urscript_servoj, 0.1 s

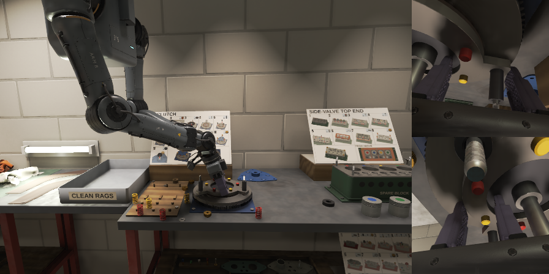R joints 12 5 -52 70 9 -61 43, 444 -12 58, 36 -1 -93, -1 100 -1, 40. L joints -8 3 -26 83 20 -44 9, 437 126 59, 52 0 -85, -2 100 -1, 76. Torso joints 671. Base. Camera 426 -847 419, -6 98 -18, 100 5 -2
servoj([0.2069, 0.0834, -0.9135, 1.2272, 0.1589, -1.0657, 0.7569]) # right
rq_move(147) # right
servoj([-0.1473, 0.0543, -0.4518, 1.4479, 0.3425, -0.7606, 0.1655]) # left
rq_move(49) # left
set_torso([0.671])
set_base([0.000, 0.000, 0.0000])

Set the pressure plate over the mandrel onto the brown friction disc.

servoj([0.1978, 0.0983, -0.9120, 1.2795, 0.1622, -1.1013, 0.7515]) # right
servoj([-0.1562, 0.0608, -0.4573, 1.4930, 0.3574, -0.7938, 0.1524]) # left
set_base([0.000, 0.000, -0.0005])
